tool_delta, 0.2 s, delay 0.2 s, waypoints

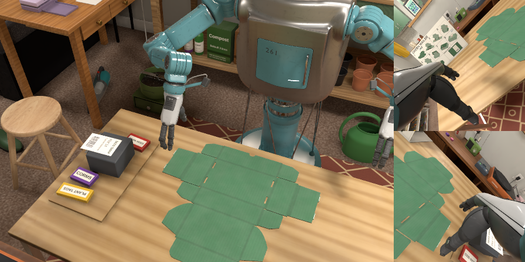R -85 859 913, 7 98 16, -41 17 -90, 96, tips 15 -12 123, 21 106 124, 4 106 125. L 515 856 820, 0 100 0, 42 0 91, 96, tips 15 12 123, 21 -106 124, 4 -106 125. Base. Camera 1728, -2 68 73, 100 2 0

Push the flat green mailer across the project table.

R500517580500500500500t500500500 L560437535500500500500 B500499500
